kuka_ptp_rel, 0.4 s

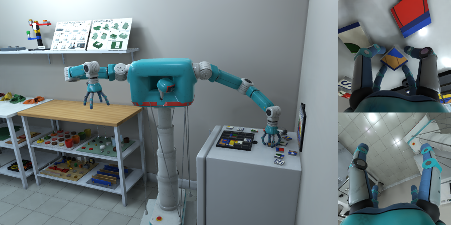R joints 49 83 -30 128 101 -102 -33, 335 -349 334, 0 0 -100, 0 100 0, 126, tips 0 -73 123, 72 0 123, 0 72 123, -72 0 123. L joints -30 62 14 78 -110 69 -28, 153 704 13, 1 0 -100, 100 -1 1, 57, tips 0 35 123, 34 0 123, 0 -35 123, -34 0 123. Torso joints 593. Base. Camera 1764 307 756, -94 -15 -31, -14 99 -4

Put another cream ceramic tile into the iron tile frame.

L: PTP_REL {A1 -0.13, A2 0.05, A3 0.10, A4 0.01, A5 0.09, A6 0.00, A7 -0.07}
L: GRIP(43.2)
L: SET_thumb({thumb_x 0.0, thumb_y -6.8, thumb_z 0.1})
L: SET_index({index_x -6.5, index_y 0.0, index_z 0.0})
L: SET_middle({middle_x 0.0, middle_y 7.8, middle_z 0.0})
L: SET_ring({ring_x 8.6, ring_y 0.0, ring_z 0.1})
